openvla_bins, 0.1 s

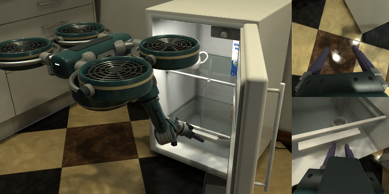R 284 221 1726, 69 39 61, 49 36 -79, 29. L -230 -28 1965, 48 78 39, 44 17 -88, 80. Camera 1149, -4 -90 -44

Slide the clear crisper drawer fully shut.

128 128 128 128 128 128 95 128 128 128 128 128 128 255
